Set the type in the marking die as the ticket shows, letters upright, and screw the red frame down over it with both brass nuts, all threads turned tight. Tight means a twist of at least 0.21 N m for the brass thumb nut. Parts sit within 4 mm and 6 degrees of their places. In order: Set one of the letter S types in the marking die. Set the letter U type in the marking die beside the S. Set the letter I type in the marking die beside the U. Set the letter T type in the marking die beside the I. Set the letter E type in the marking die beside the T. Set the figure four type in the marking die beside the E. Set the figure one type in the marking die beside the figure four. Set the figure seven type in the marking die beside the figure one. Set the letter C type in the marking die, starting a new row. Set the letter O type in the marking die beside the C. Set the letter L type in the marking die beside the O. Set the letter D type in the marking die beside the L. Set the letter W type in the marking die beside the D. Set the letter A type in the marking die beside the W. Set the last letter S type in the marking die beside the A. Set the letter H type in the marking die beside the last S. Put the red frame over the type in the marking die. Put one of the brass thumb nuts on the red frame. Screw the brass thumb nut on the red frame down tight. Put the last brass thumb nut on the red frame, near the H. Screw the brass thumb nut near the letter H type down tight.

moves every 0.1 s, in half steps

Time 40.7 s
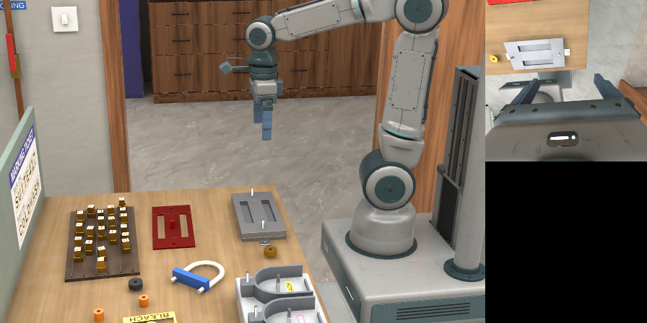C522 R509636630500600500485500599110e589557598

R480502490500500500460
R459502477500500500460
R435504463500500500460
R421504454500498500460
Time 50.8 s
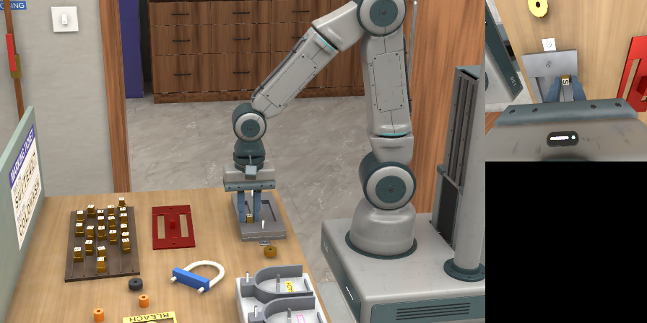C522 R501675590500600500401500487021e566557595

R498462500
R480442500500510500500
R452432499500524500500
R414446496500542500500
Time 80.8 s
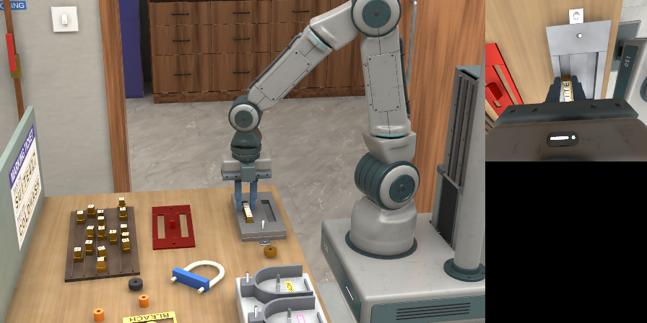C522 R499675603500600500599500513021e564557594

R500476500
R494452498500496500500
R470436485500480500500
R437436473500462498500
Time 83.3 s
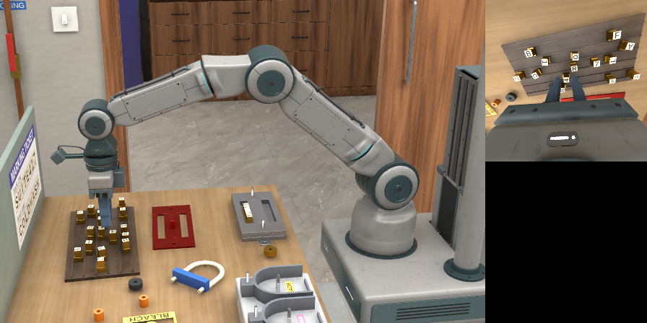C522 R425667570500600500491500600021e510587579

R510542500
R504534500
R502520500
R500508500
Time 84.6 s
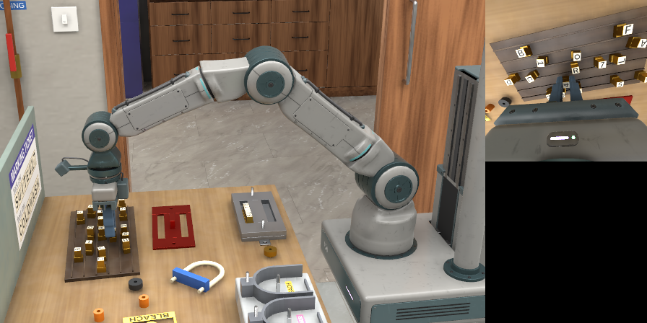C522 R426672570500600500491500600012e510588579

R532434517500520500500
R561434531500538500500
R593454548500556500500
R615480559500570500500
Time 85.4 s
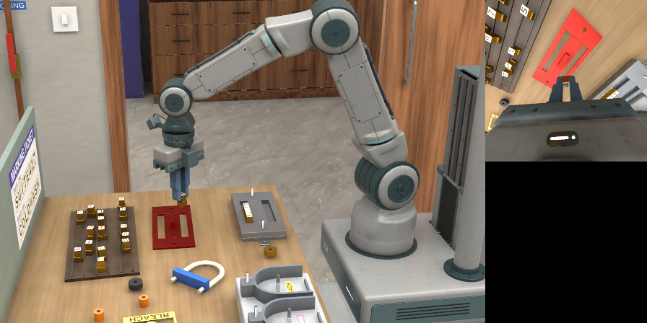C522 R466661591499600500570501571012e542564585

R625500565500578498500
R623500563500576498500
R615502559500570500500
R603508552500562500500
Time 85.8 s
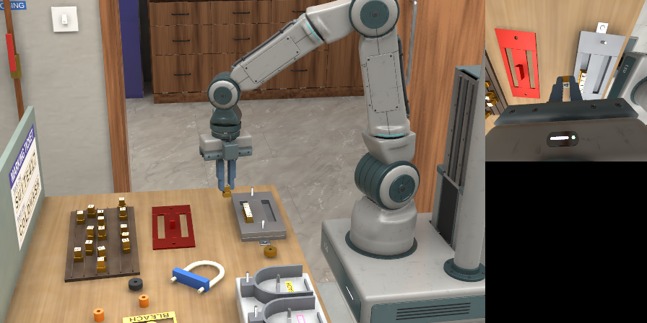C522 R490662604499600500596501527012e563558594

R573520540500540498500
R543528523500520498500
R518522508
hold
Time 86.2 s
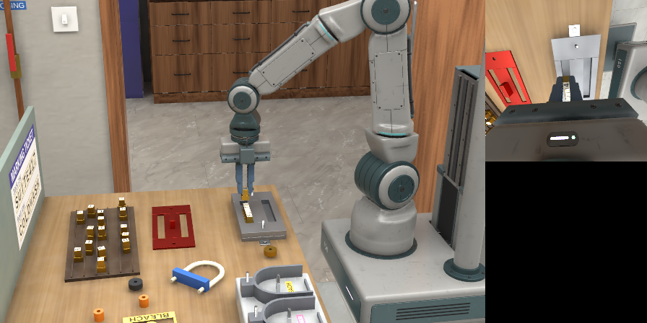C522 R499666608500600499599500513012e570557597

R500500502
hold
hold
hold
hold
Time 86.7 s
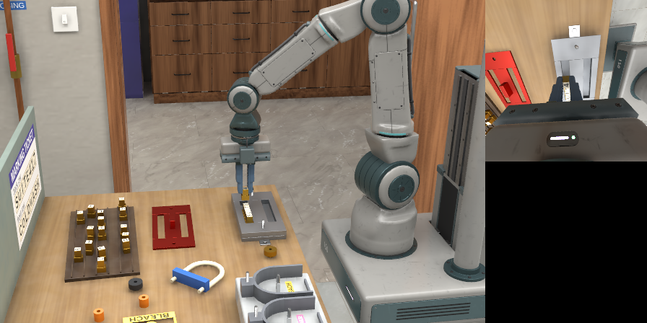C522 R499666608500600500599500513012e570557597

R500516500
R500532500
R500534500
R500526498
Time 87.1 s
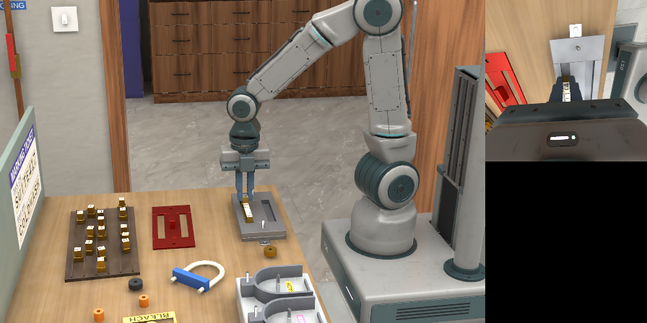C522 R499671608500600500599500513012e566557596

R500520496
R500518494
R500512496
hold
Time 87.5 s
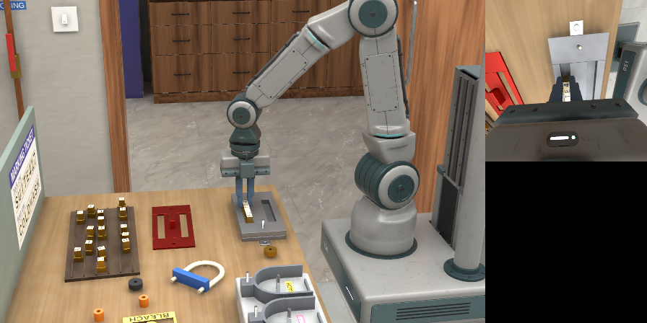C522 R499674607500600500599500513012e563557595

hold
R500502498502500500510
R500502498502500500509
R500502498500500500500
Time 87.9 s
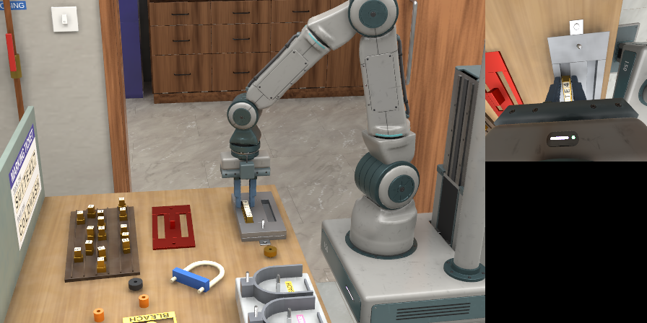C522 R499675607500600500599500513021e563558595

R500500500
R500494502
R498474500
R494450496500498500500
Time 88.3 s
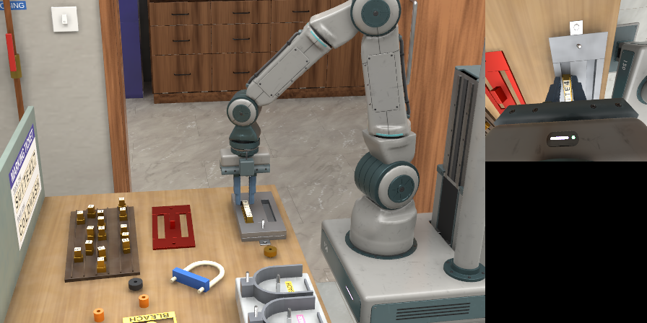C522 R499673607500600500599500513021e565557595

R468436481500484500500
R439438467500468500500
R405462448500454498500
R387486437500444500500
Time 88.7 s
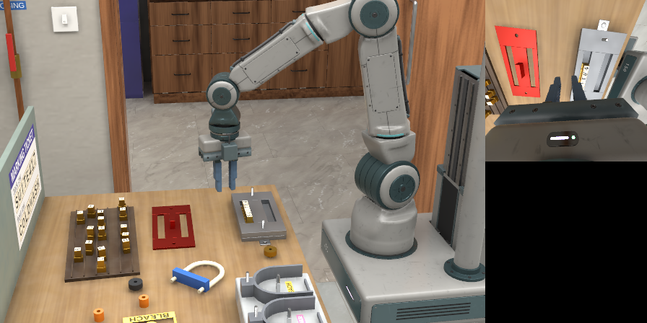C522 R484661599500600500593500537021e562558593

R378500431500440500500e397528444
R376500431500438500500
R376500431500438500500
R376502431500440500500
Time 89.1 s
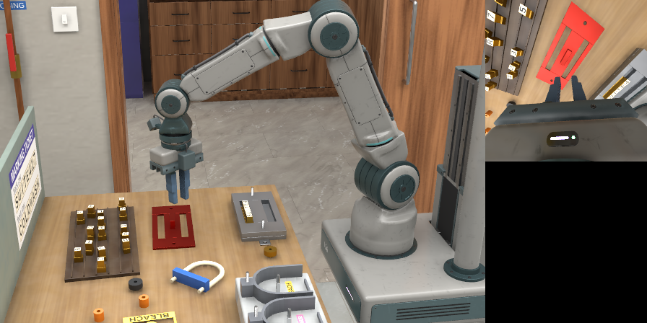C522 R459661585501600501568499573021e541565583

R377502433498440502500
R378502431498438502500
R375500433500438502500
R377502433500440500500
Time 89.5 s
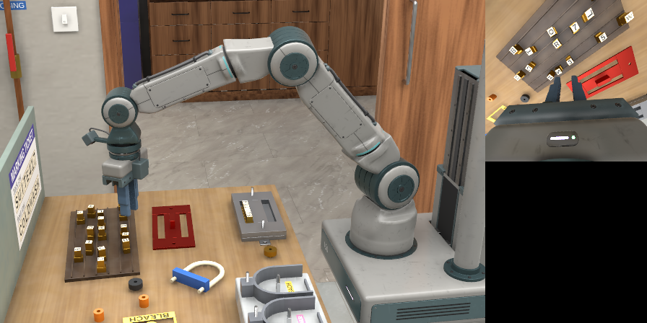C522 R434661570500600500531499595021e521578577

R385506435500444500500
R397512444500452502500
R427524460498470502500
R456532479498486502500
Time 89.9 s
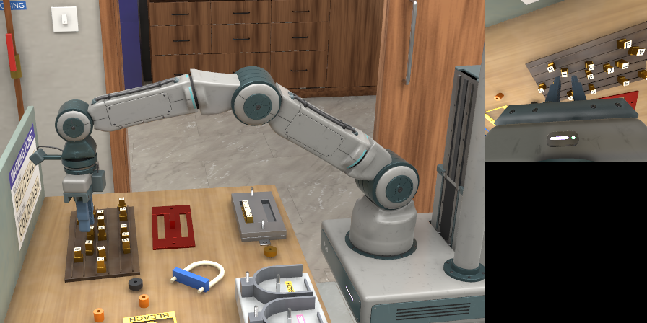C522 R416665560501600500502500600021e503597574

R482522492
hold
R500500500
hold
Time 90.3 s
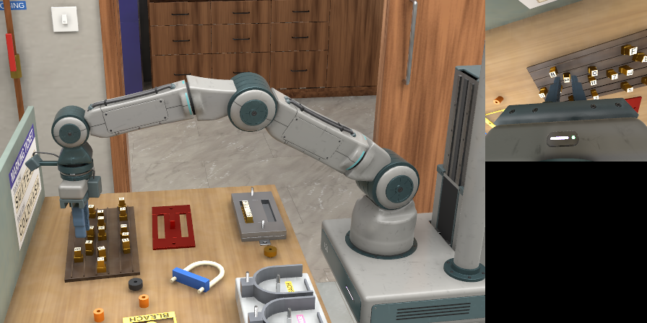C522 R415666559500600500502500600021e501600574

hold
hold
hold
R510510500
R520520500
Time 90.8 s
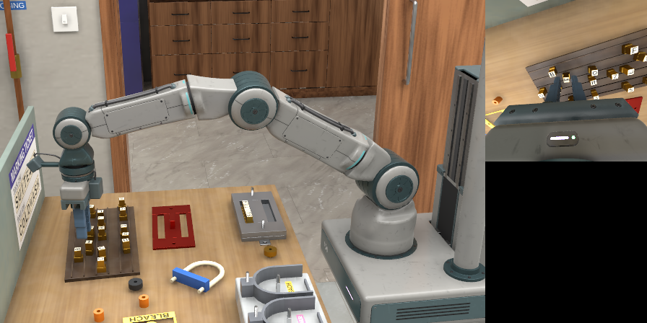C522 R415667559500600500502500600021e501599574

R522526500
R514526502
R506528502
R502524500
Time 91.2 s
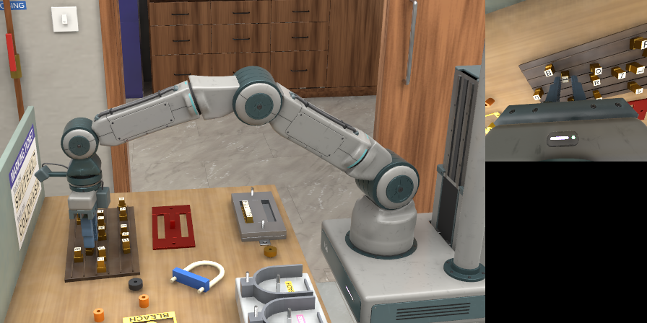C522 R418673560500600500502500600021e503597573

R502516500
hold
hold
hold
R498498500500500500479
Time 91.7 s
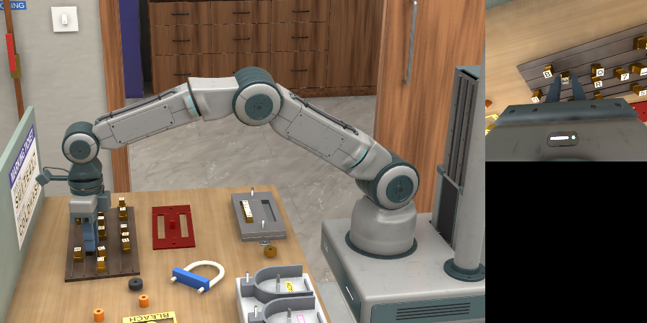C522 R418675560500600500502500600021e503597573

hold
R500500500
hold
R502488500
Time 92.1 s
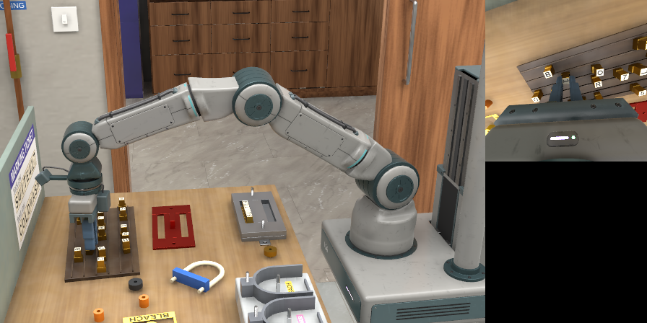C522 R418675560500600500502500600012e503597573

R502464502
R516440510500490500500
R541430529500474500500
R573442548500454500500
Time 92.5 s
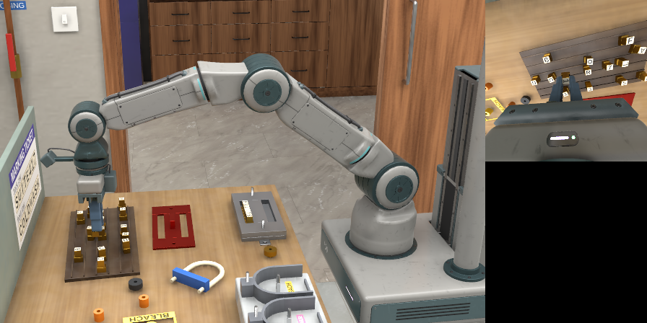C522 R424663563499600500490500599012e508591576

R599468564500438498500
R612490573500430498500
R618498575500426498500
R618498577500426500500
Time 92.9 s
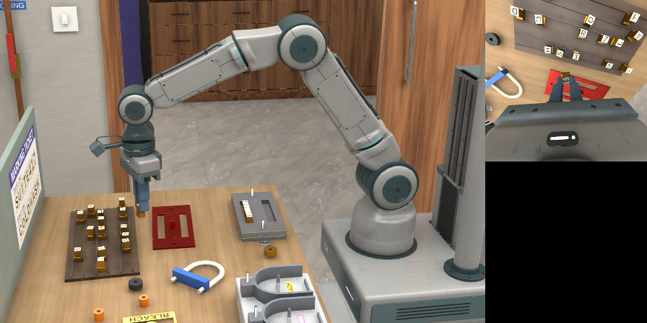C522 R443661576500600500449500586012e526573586

R618500577500426498500
R618500577500426498500
R618500575500424498500
R618498575500424500500
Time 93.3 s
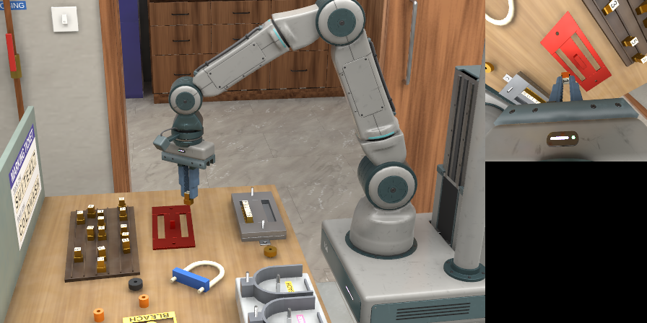C522 R471661594499600500409500542012e546562594

R616498575500426498500
R612502573500430498500
R604506568500434498500
R583516554500450500500
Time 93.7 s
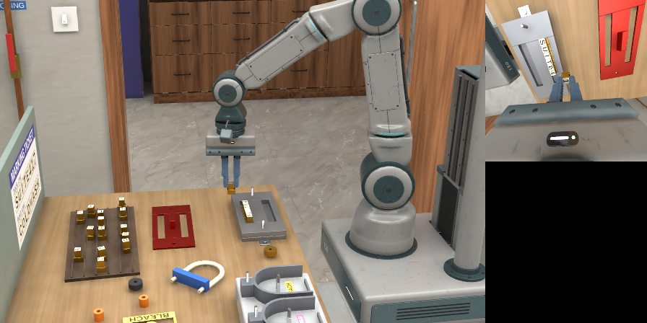C522 R493662608500600500400500495012e565557597

R553526535500472500500
R528528519
R510516508502496498500
hold
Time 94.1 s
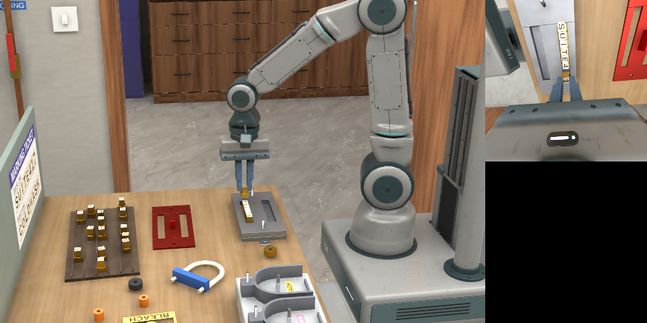C522 R498666612500600500401500487012e568557597

R498500498500500500500
hold
hold
R500498500
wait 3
R500516500
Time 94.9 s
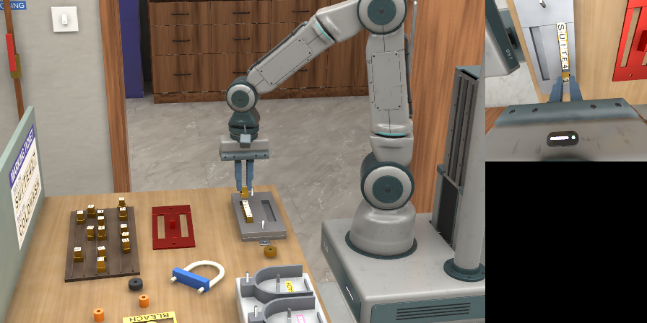C522 R498666612500600500401500487012e568557597

R500532500
R500534498
R500526496
R502520494
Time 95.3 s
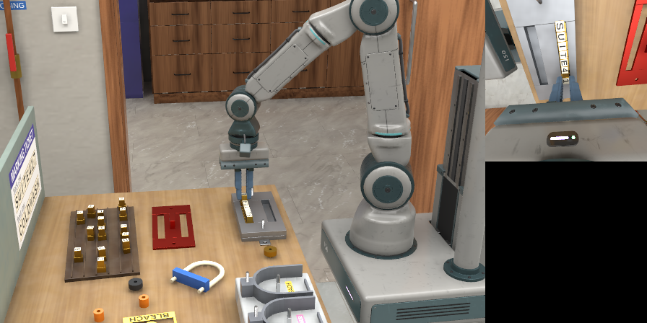C522 R498672612500600500401500487012e564557598

R502518492
R500510494
R500504498
hold
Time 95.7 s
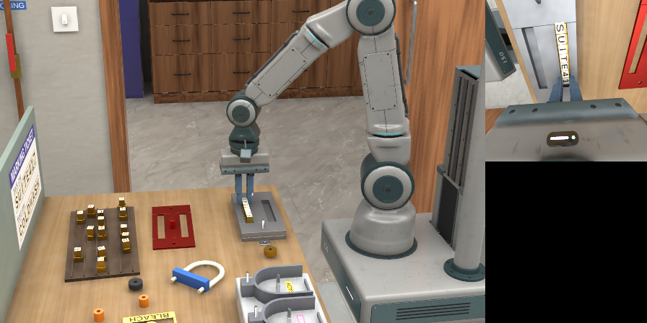C522 R498674611500600500401500487012e563558598

hold
R500502498500500500510
R500502498500500500509
hold
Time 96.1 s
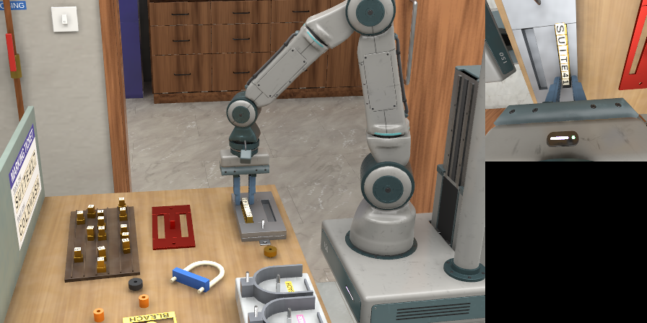C522 R498675610500600500401500487021e563558598

hold
R500488500
R500466500
R486446496
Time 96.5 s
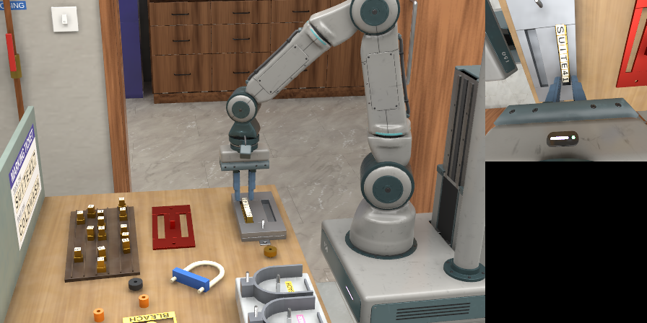C522 R498670610500600500401500487021e565557598

R464434489
R432442478
R405468470500498500500
R385490463
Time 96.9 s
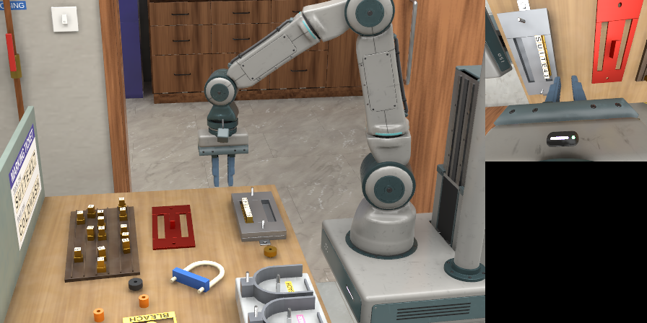C522 R483661605500600500401500486021e561558597

R377500461500498500500
R379500461
R379502459500498500500e398538488
R377502459
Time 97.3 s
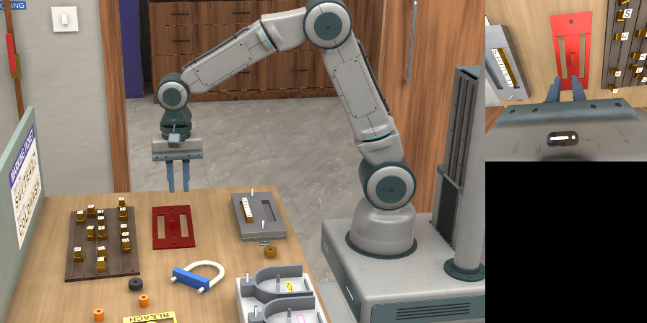C522 R458661597501600500401501485021e540564597

R377502459500498502500
R379502461500498502500
R379500461
R385504463
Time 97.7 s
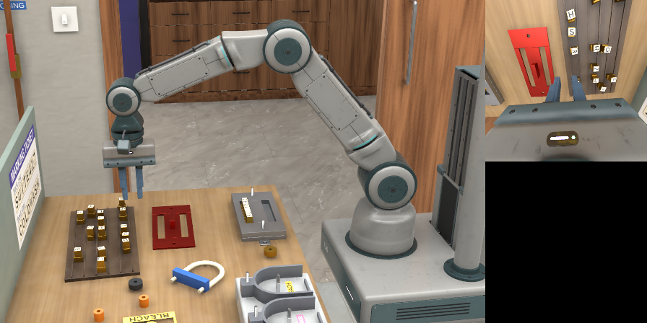C522 R433661589501600500401501484021e520576594

R397512468500498502500
R421522476
R450530483
R476526493
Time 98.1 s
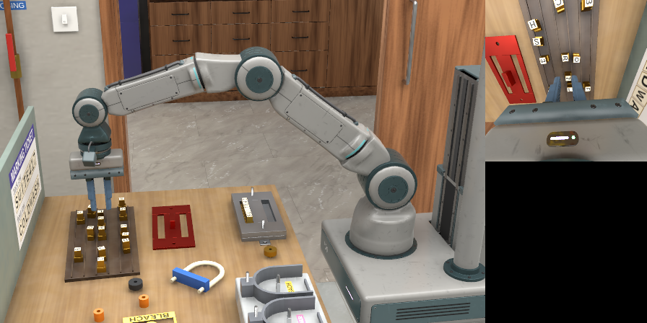C522 R419666584500600500401500483021e505590591

R492514498
hold
hold
hold
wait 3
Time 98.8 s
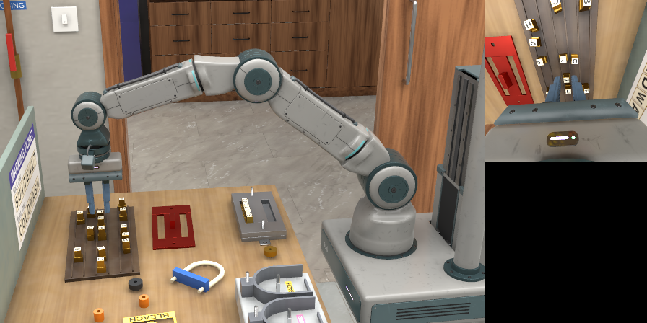C522 R418667584500600500401500483021e504591591

R498508512500498500500
R496518522
R496528522500496500500
R498530512
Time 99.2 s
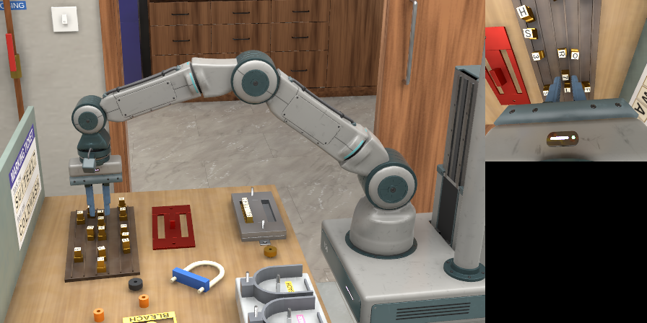C522 R418671587500600500402500481021e503592593

R500528506
R500524504
R502514502
hold
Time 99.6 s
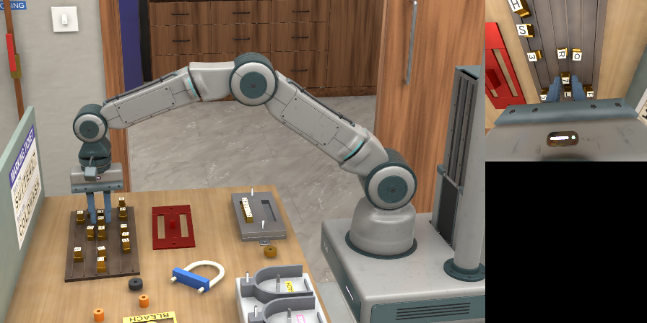C522 R418675588500600500402500481021e502594593

hold
hold
R500500500500500500479
hold
hold
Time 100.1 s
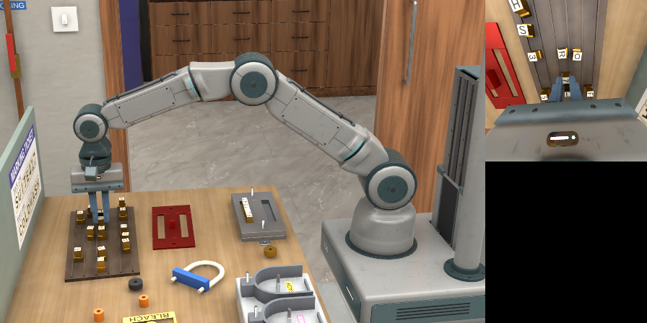C522 R418675588500600500402500481012e503593593

hold
R500496500
R500478500
R504456500
R524436509
